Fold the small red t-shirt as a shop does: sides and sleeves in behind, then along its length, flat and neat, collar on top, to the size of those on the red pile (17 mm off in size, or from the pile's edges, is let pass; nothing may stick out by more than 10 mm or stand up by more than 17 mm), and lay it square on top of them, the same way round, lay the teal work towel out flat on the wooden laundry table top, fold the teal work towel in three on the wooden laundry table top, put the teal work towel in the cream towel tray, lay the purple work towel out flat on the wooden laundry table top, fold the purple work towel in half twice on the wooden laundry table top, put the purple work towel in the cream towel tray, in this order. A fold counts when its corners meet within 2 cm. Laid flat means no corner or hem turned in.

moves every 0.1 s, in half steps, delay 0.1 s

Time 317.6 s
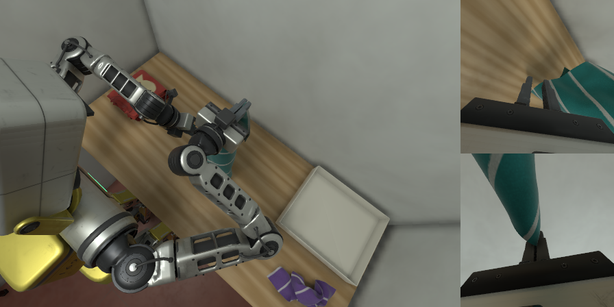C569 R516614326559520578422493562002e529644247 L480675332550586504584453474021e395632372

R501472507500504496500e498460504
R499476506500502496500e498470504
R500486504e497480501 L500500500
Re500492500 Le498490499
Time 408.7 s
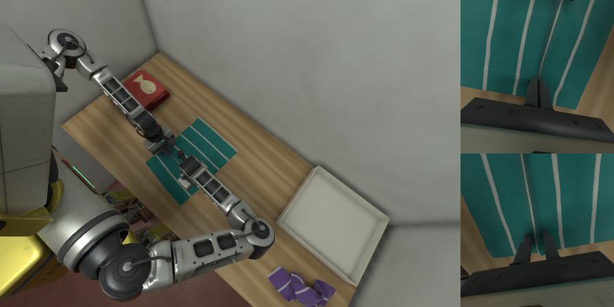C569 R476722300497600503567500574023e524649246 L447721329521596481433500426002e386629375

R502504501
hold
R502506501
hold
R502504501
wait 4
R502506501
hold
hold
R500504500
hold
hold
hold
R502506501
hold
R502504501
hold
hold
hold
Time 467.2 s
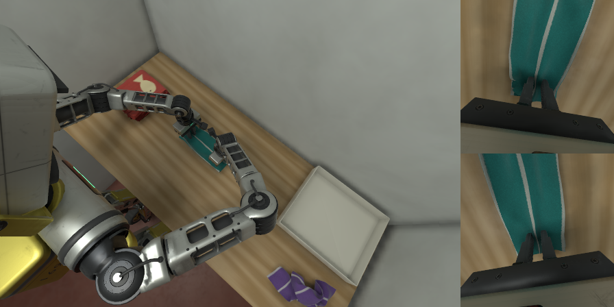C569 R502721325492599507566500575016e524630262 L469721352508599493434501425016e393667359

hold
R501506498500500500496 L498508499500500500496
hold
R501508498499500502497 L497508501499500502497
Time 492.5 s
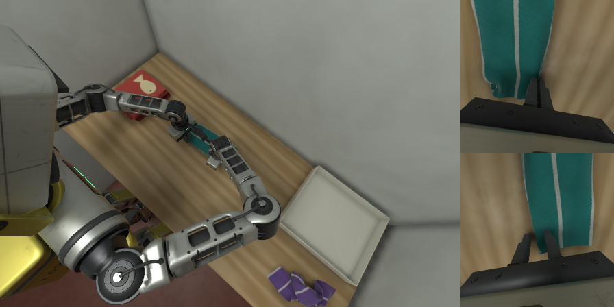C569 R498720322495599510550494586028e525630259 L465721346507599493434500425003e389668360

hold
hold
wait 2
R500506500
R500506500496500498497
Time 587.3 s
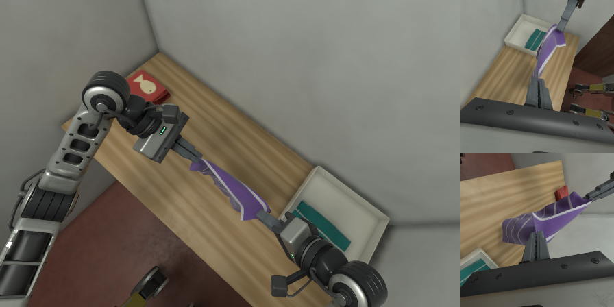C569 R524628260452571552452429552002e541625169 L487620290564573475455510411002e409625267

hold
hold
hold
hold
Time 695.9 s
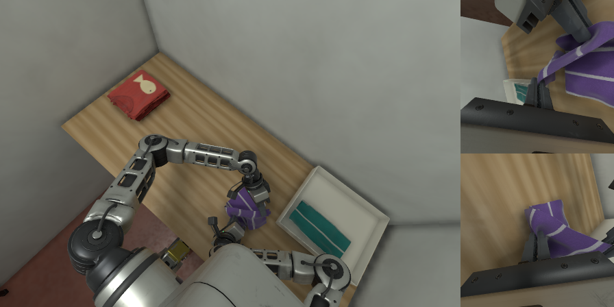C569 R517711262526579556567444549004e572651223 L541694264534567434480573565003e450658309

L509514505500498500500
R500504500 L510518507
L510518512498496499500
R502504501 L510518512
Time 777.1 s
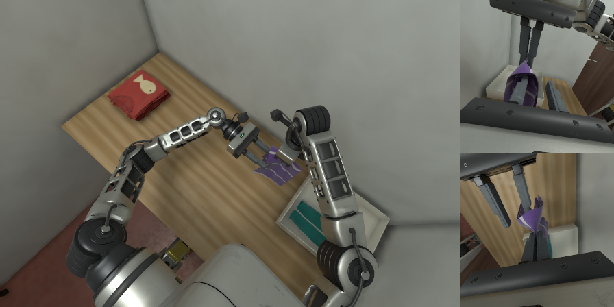C569 R550652303505600496563500577003e562612236 L540656301577507437436500423037e435668304

hold
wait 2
L500502500
L499504502
L501506503
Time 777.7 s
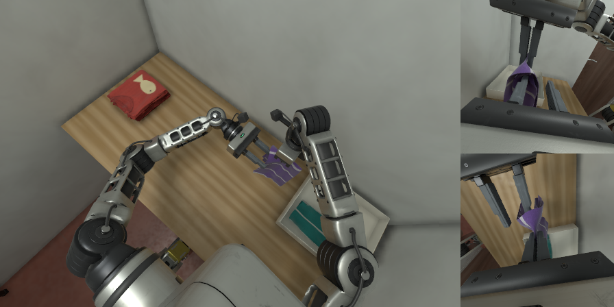C569 R550652303505600496563500577003e562612236 L540657301577507437436500423037e435668304

L501506503
L502508501
L500508500
L500510500
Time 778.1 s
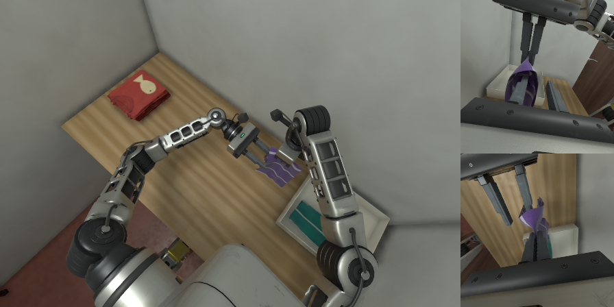C569 R550652303505600496563500577003e562612236 L540658302577506437436500423037e435668304

L502508501
L502508501
L502506501
L502506501
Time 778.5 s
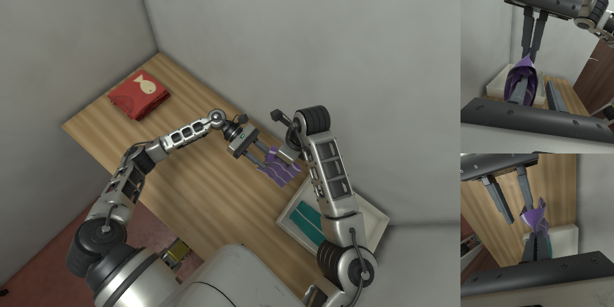C569 R550652303505600496563500577003e562612236 L540660302577506437436500423037e435669303

L503504499
hold
L500502500
hold
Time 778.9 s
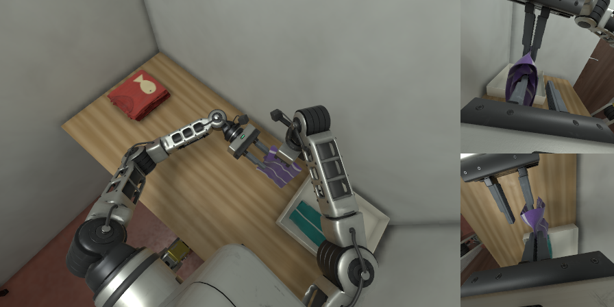C569 R550652303505600496563500577003e562612236 L541661302577507437436500423037e436669303

L500500500
hold
hold
hold
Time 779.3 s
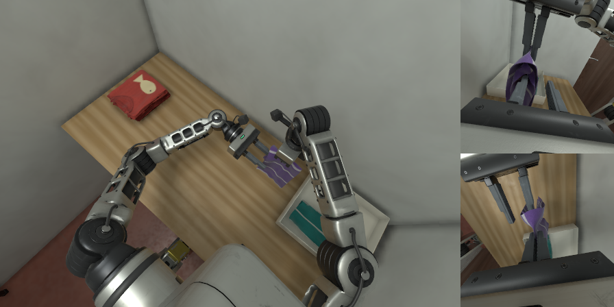C569 R550652303505600496563500577003e562612236 L540661302577507437436500423037e436669303

L501498498
hold
hold
hold
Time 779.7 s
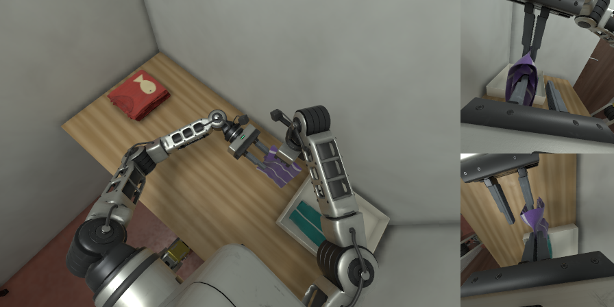C569 R550652303505600496563500577003e562612236 L541661302577507437436500423037e436669303

hold
hold
hold
hold
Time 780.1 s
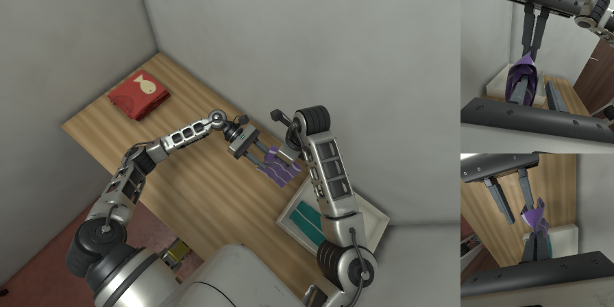C569 R550652303505600496563500577003e562612236 L541661302577507437436500423037e436669303

L500502500
L499504502
L499508502
L499508502
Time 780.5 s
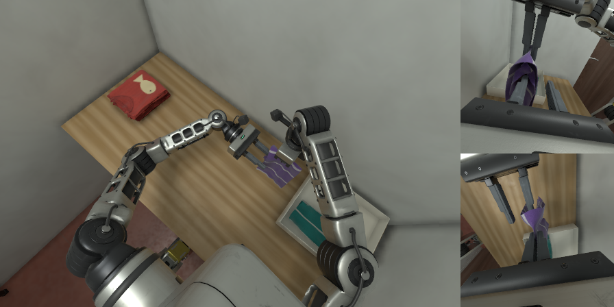C569 R550652303505600496563500577003e562612236 L540661302577507437436500423037e436669303

L500508500
L502508501
L502508501
L500508500
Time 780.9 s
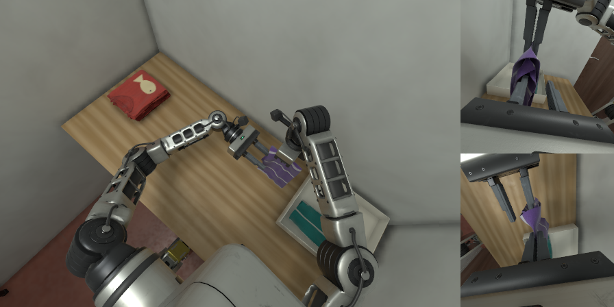C569 R550652303505600496563500577003e562612236 L541663302577506437436500423037e436670302

L500508500
L501506498
hold
hold
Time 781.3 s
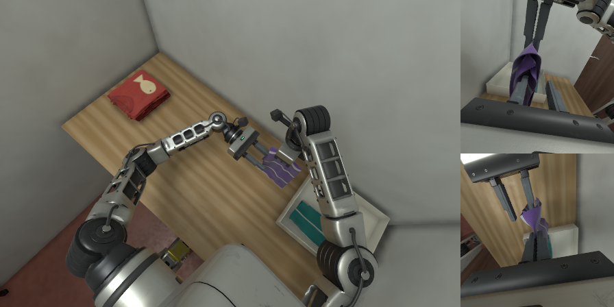C569 R550652303505600496563500577003e562612236 L541664302577506437436500423037e436670302

hold
hold
hold
hold
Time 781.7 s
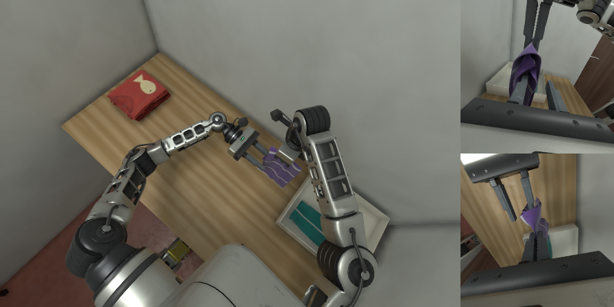C569 R550652303505600496563500577003e562612236 L541664302577506437436500423037e436670302

hold
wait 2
L503500499
L505500498
L506500497
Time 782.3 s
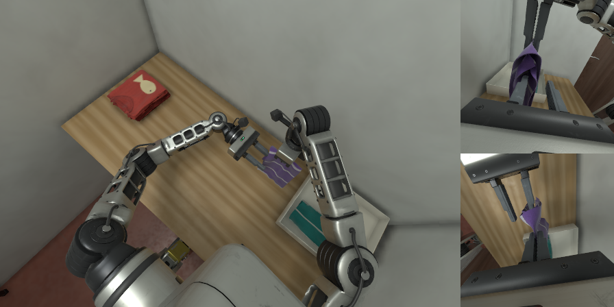C569 R550652303505600496563500577003e562612236 L541664302577507437436500423037e436670302

L505500496
L505498494
L507498495
L507496495
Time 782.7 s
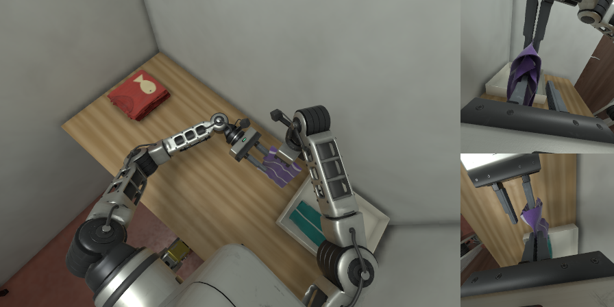C569 R550652303505600496563500577003e562612236 L542664301577507436436500423037e437671302

L507496495
L506492497
L504490497
L501488498
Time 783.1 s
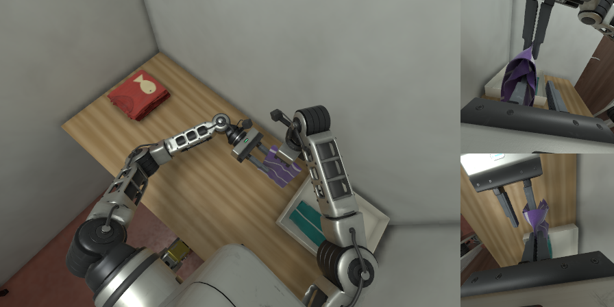C569 R550652303505600496563500577003e562612236 L544663300577507436436500423037e438670302

L500488500
L499488502
L497488501
L495486502
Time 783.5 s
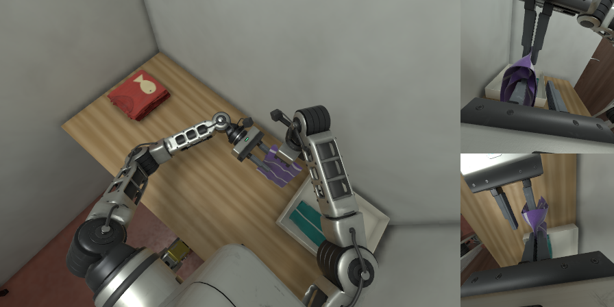C569 R550652303505600496563500577003e562612236 L544660300577507437436500423037e438670303

L496488503
L495488504
L494490503
L494490503
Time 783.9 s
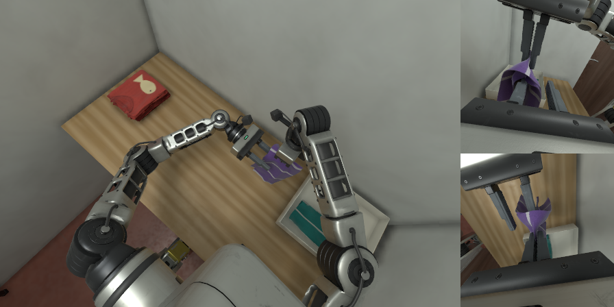C569 R550652303505600496563500577003e562612236 L543658300577507437436500423037e437669303

L496490503
L499490502
L497492501
L496492503
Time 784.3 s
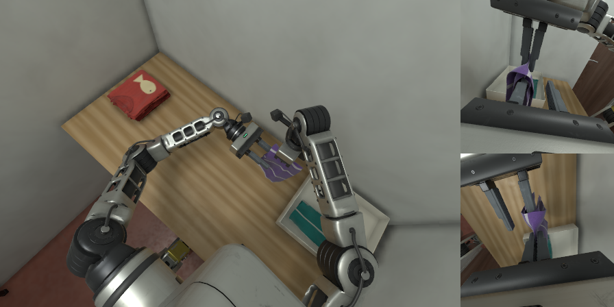C569 R550652303505600496563500577003e562612236 L542656301577507437436500423037e437668304

L496492503
L498492504
hold
L499498502
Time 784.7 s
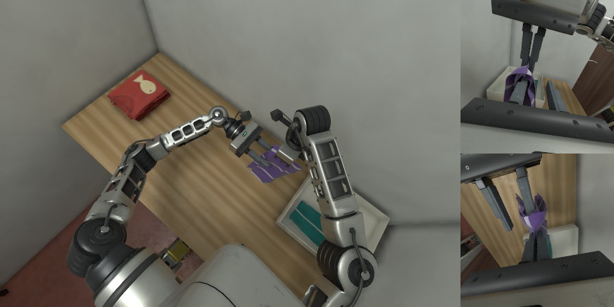C569 R550652303505600496563500577003e562612236 L541654302577507437436500423037e436667304

hold
hold
hold
hold
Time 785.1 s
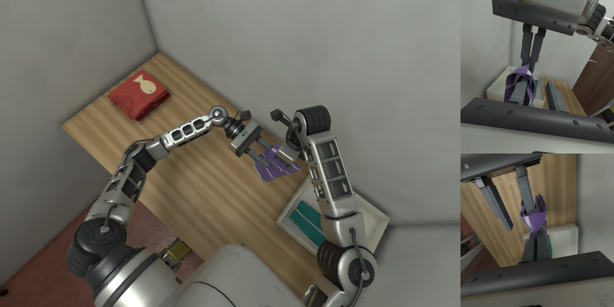C569 R550652303505600496563500577003e562612236 L541654302577507437436500423037e436667305

hold
hold
hold
hold
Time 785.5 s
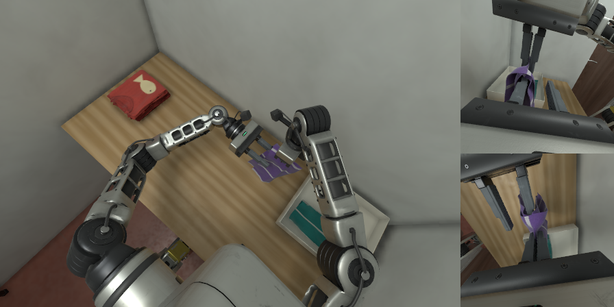C569 R550652303505600496563500577003e562612236 L541654302577507437436500423037e436667305

hold
hold
hold
hold
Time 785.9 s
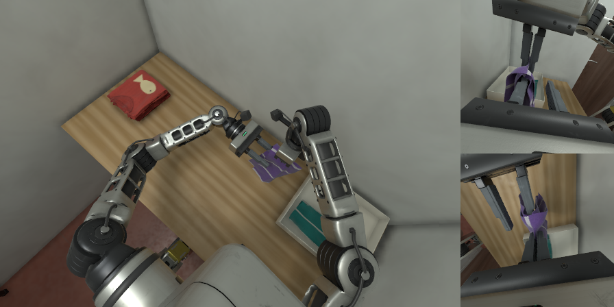C569 R550652303505600496563500577003e562612236 L541654302577507437436500423037e436667305

hold
hold
hold
hold
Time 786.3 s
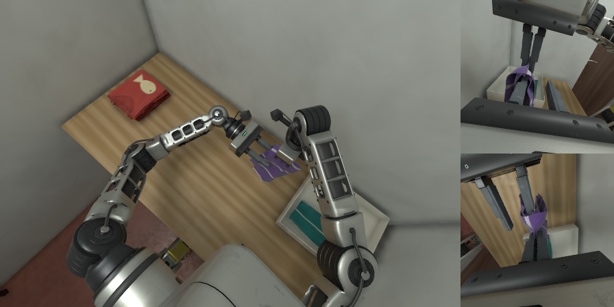C569 R550652303505600496563500577003e562612236 L541654302577507437436500423037e436667305

hold
L501502498
L501504498
L501506498
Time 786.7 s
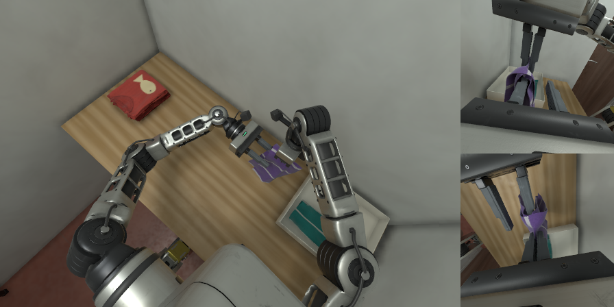C569 R550652303505600496563500577003e562612236 L541654302577507437436500423037e436667304

L501506498
L501506498
L503504499
L503504499
